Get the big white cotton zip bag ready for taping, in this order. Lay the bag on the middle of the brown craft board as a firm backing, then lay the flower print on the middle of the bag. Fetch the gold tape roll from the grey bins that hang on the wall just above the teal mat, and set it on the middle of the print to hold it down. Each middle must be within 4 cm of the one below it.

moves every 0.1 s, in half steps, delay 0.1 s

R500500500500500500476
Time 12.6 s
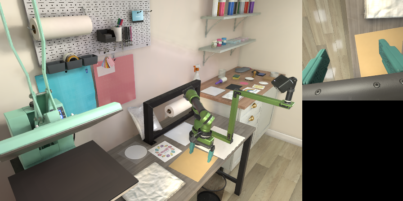C524 R559688476491600499422494562094e556628554

R488510505498508506500
R471524512493518514500
R451538519489530523500
R437546524488538529500
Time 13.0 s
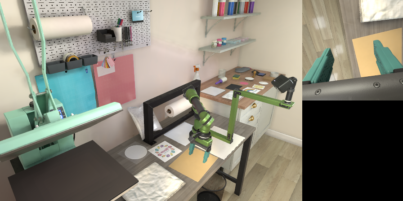C524 R555691478484599497428491569070e556627556

R432550526486542533500
R432550528486544533500
R432552530486544533500
R432550530486544535500
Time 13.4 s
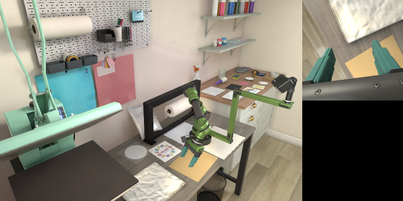C524 R540702483460592496456485589070e557624559

R432550532486544535500e497512480
R432550532486544533500
R434550532486544533500
R434548532486544533500
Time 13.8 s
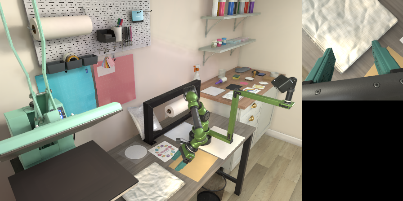C524 R525713490439579503490489599070e557626555

R440544530486540531500
R450538527488534527500
R469526518493522518500
R486510507497510508500
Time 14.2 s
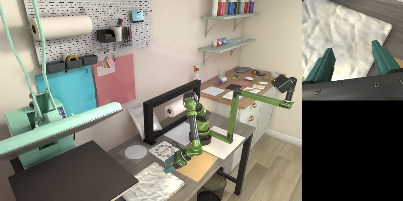C524 R514722496426565515519499598070e555633547

hold
hold
R500504500
R496516502
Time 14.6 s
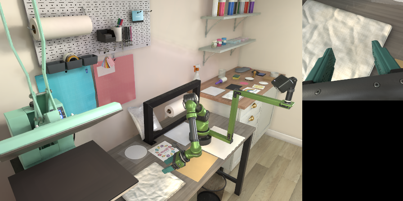C524 R513722496425564516521500598070e555634546

R492532502
R488546503500502500500e479530483
R486554503500504500500
R488550505
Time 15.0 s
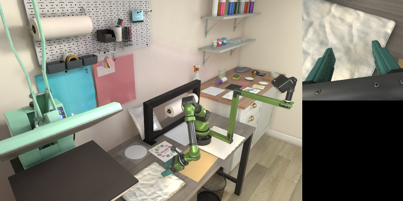C524 R511730496425564517522500598070e553638544

R492540502
R496532500
R498524500
R500512500
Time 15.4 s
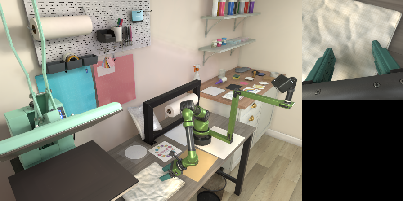C524 R509738497425564517523500597070e550644540

hold
R500508500500500498500
hold
R502508500500500498490
R502508500500500498490
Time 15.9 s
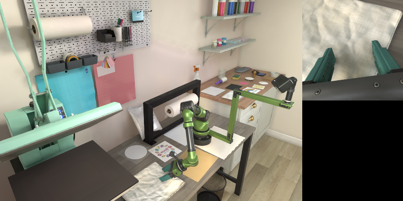C524 R509738497425564518523500597070e550644540

R500508500500500498490
R500508502500500498490
R502508502500500498490
R502508502500500498490
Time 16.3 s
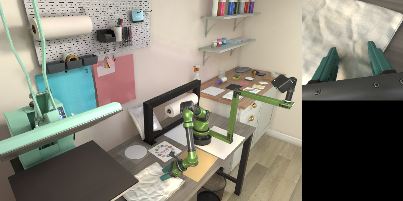C524 R509738497425564518523500597056e550644540

R502508502500500498490
R500508502500500498490
R500508502500500498490
R500508500500498498490
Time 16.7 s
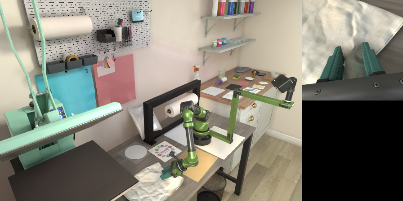C524 R509738497425564518523500597036e550644540

R502508500500498498490
R502508502500500498490
R502508502500500498490
R502508502500500498491
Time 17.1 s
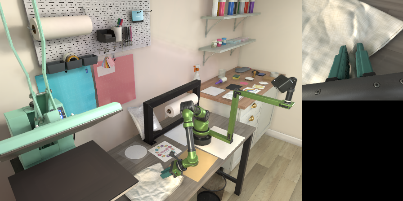C524 R509738497425564518523500597018e550644540

R502508500500500498493
hold
hold
hold
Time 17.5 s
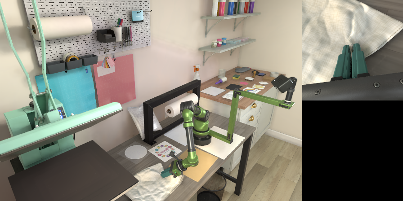C524 R509738497425564518524500597007e550644540

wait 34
R500494500
R502476500
R504454502
R510440503500500500500
R522432505e518458529
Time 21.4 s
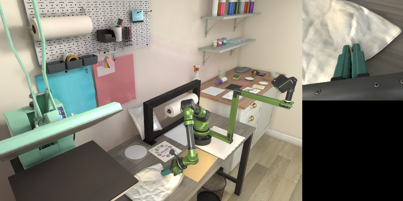C524 R510733497426564518523500597007e551641542

R534428506
R543430509
R545434509
R537446508
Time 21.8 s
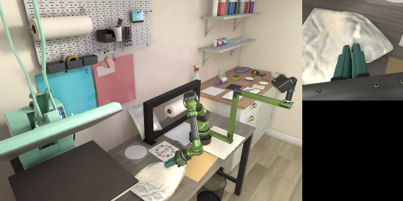C524 R516718498426564517523500597007e557631548

R524462504
R514480503
R504494502
hold
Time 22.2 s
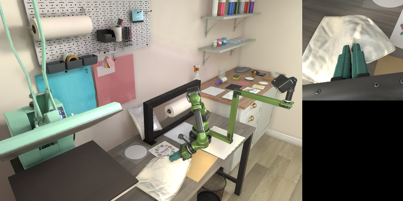C524 R522710500426564518523500597007e561626552

hold
hold
R516492507
R537482518
R558470528500498500500
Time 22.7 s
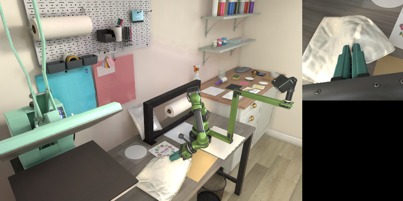C524 R523709500426564518523500597007e562626552

R572464536
R583460539e539468540
R585460543e539470542
R585466545500500500500e541472542
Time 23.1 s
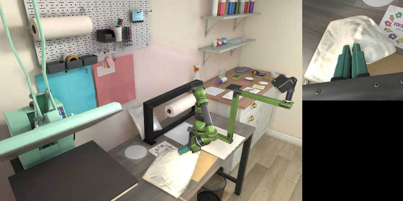C524 R538702508425564517522500598007e570619560

R585474547
R583490551
R577508553502500500500
R567528554
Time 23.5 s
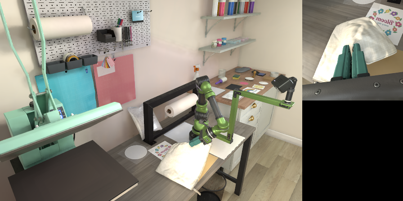C524 R555697518425564516521501598007e578614568

R559542552
R551552549
R545560545
R541564546500500498500
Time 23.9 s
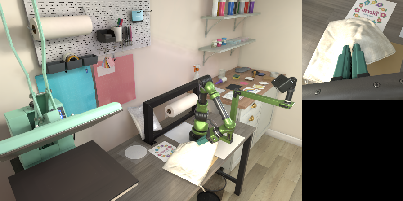C524 R568705529425564516521500598007e581614567

R539562546
R532562538e494530440
R528562530500500500500e494538432
R521558523e498540436
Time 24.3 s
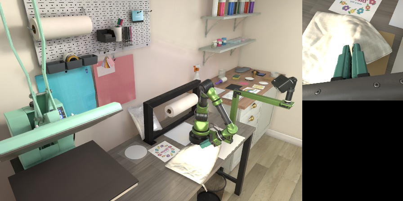C524 R576718539425564516521500598007e581619556

R515552515
R509550509
R506548506
R506542504
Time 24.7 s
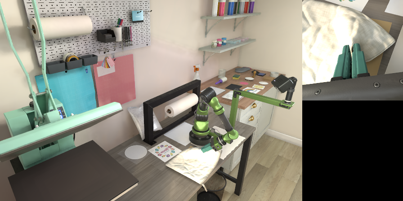C524 R580730543425564516521500598007e581628543

R506536504
R502522502
hold
hold
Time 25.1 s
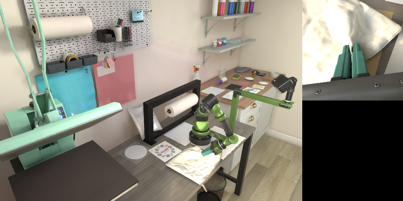C524 R580737543425564516521500598007e583634536

hold
R500500500500498498540
R500500500500498498540
R500500500500500500540
R500500500500500500540
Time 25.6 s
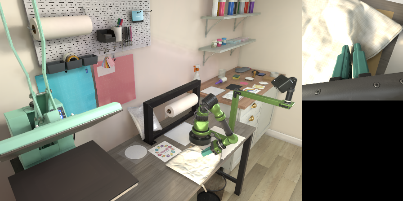C524 R580737543425565515520500598016e582634537

R500500500500500500539
hold
hold
hold
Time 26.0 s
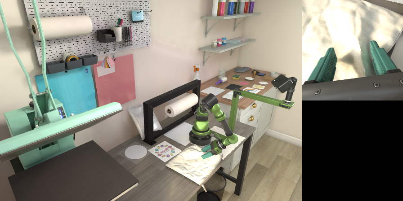C524 R580737543425564516520500598070e582634537

hold
hold
R500486500
R500468500
R496448498
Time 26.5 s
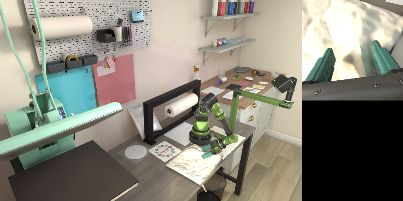C524 R580735543425565516520500598070e582633538

R484438495e486450563
R455450489500498500500
R427472481500494500500
R408490476500494502500
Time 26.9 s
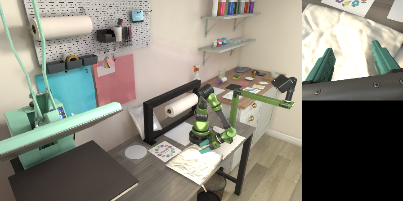C524 R574724541425565515519500598070e579623550

R402498476500494502500
R402502478500492500500
R403502480500492500500
R401502482500492502500
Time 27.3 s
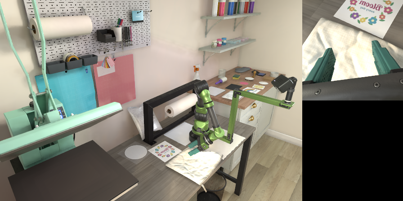C524 R554724536425565511514500599070e573619558

R399502486500494502500
R399502492498494500500
R399502494498492500500e465500524
R404502498500492500500
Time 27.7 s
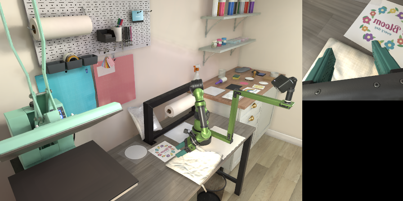C524 R532724534424565508510500599070e568618563

R410502500500494500500
R428502498498494500500
R450502499
R474502500500498502500
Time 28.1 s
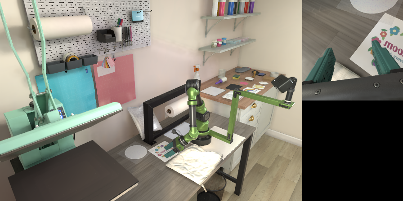C524 R515725533424565504506500600070e561619567

hold
R500500500
hold
R502502500500500500476
R502514500
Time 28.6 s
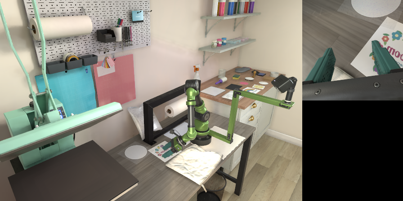C524 R513725533423564504505500600070e560619567

R500528502
R500540502
R502546502
R500542502
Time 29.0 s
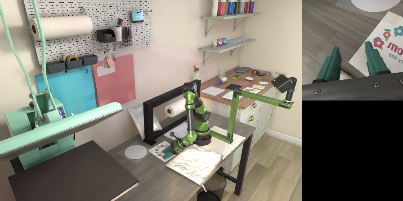C524 R513731533423564504505500600046e557622563

R500536502
R500526500
R500518500
R500510500
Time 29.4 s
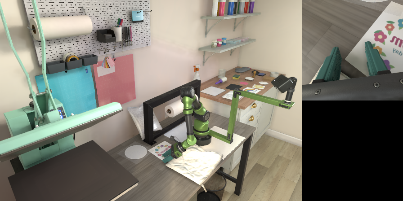C524 R513738534423564504505500600046e552628557

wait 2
R502506500500500498460
R502506500498500498460
R502506500498500498460
hold
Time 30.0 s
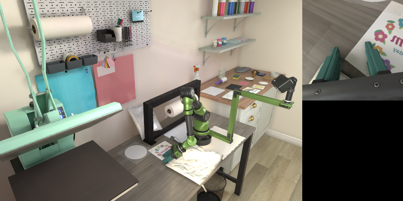C524 R513738534423563504505500600046e552628556

R502506500500500498460
R500506498500498498490
R500506498498498498491
R500506498498500498495
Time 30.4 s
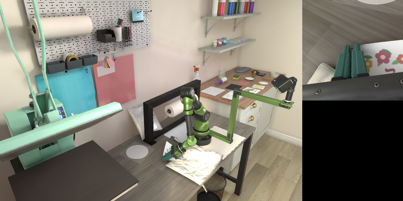C524 R513738534423563504505499600006e552628556

hold
hold
hold
hold
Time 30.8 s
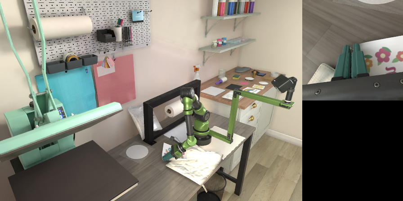C524 R513738534423563504506500600006e552628556

hold
R502494500
R502480500
R500464500
R502454498
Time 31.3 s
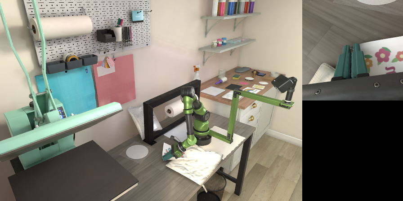C524 R513736534423564504505500600006e553627558

R507446492
R511440487
R513436485
R513438483
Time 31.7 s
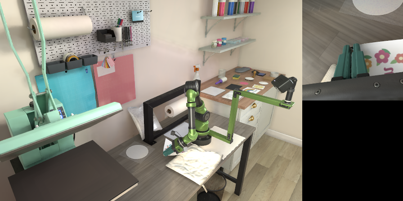C524 R515725532423564504505500600006e561619565

R511448485
R509462489
R506480494
hold
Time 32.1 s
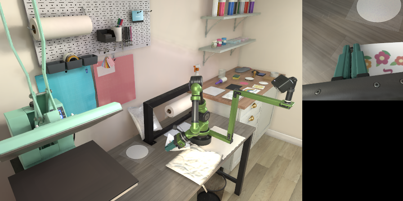C524 R517714529423564504505500600006e569614572

hold
hold
R520500493500492500500
R543500483500482500500
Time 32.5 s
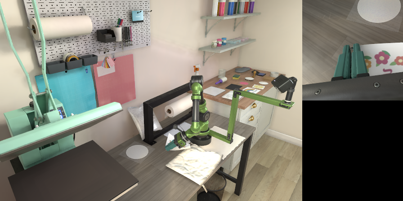C524 R518713529423564504505500600006e569614573

R568500474500474500500
R584502467500470500500
R592502462500466500500
R592500462500464498500
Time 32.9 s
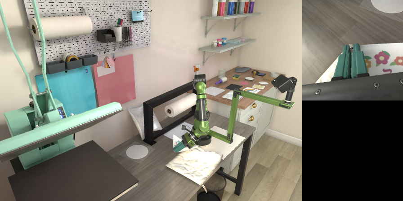C524 R533714523424564488485500599006e574613574

R594500462500464498500
R594504462500466500500e510500495
R590506462500468500500
R582514463500470500500
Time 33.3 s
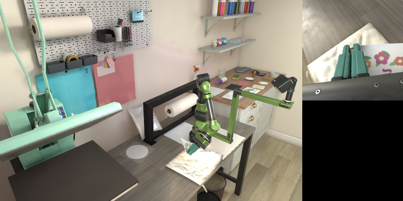C524 R553714516429564469460500592006e579612574

R564526462500476500500
R544540463500484498500
R522546469
R508548473
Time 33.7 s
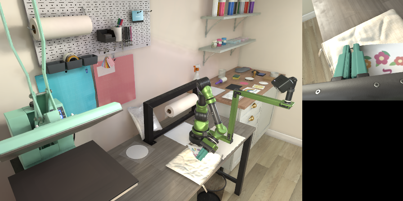C524 R566720508435564459447500585006e577616564

R503542478500498500500
R503534482
R501520490
hold
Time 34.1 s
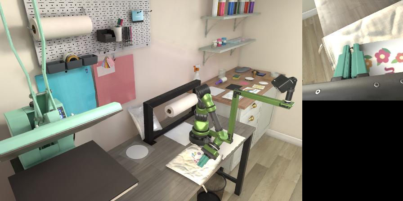C524 R567729504435564459446500584006e575623551

hold
R500500500
R498502500
R494502498502490498500
R486504499504478496500
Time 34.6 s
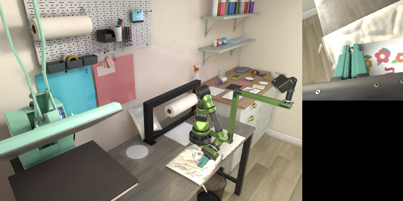C524 R566729503436565458446500584006e574624550

R482508499506468494500
R480514501505464492500
R486518503504474494500e471500516
R496520502502488498500
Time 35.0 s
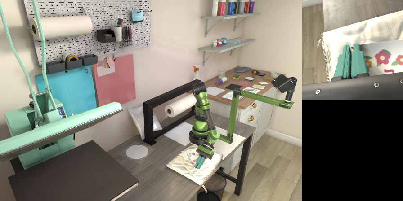C524 R562731503450569448428500570006e570621556

R500514500
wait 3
R500500500500500500516
hold
hold
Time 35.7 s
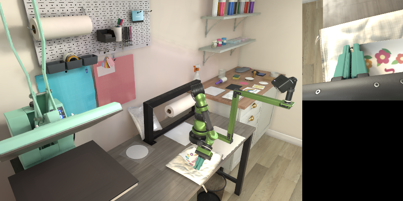C524 R562734503451569447427500568006e567622555

hold
hold
hold
R498492500502504500500
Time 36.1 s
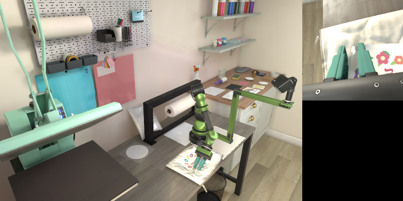C524 R562734503451569447427500568022e567622555

R496478500502510498500
R494460498504516496500
R492446499506524494500
R488434499504526496500
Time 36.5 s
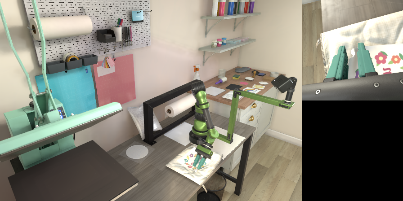C524 R562729503449571452431500573022e570619560

R484428499500524500500
R478426497496522506500
R468424496493522512500
R468430496493518512500
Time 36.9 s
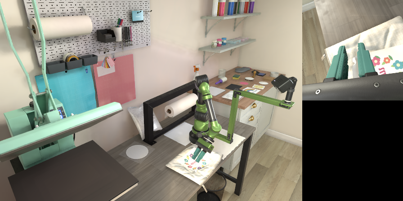C524 R558714503441571461445500584022e577613572

R476444496495512510500
R484464497497508508500
hold
hold
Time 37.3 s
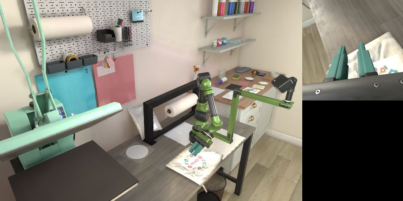C524 R553702502432565465454500589022e581611577

hold
R486482507492500499518
R469462516486500495500
R451442525480500493500
